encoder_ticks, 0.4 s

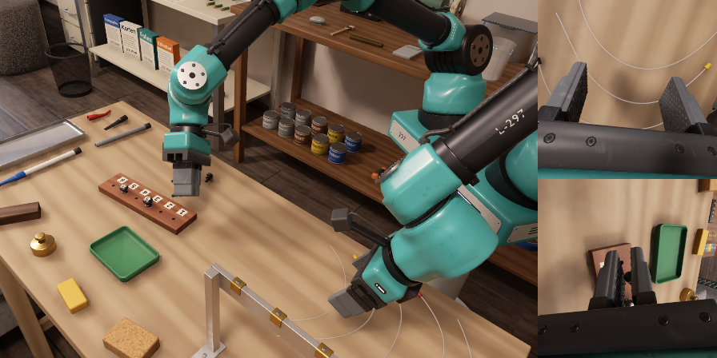R joints -15 64 63 28 41 31, 782 51 75, 17 66 -73, 55 55 63, 11. L joints 13 31 110 21 22 94, 571 341 77, 32 -39 -86, -77 -64 0, 77. Camera 856 698 599, -27 -75 -61, -95 30 6
1879,2772,2763,2370,2518,2404,11,2197,2401,3305,2292,2301,3120,77

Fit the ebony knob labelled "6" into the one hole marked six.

1921,2778,2740,2502,2495,2440,0,2197,2401,3305,2292,2301,3121,77
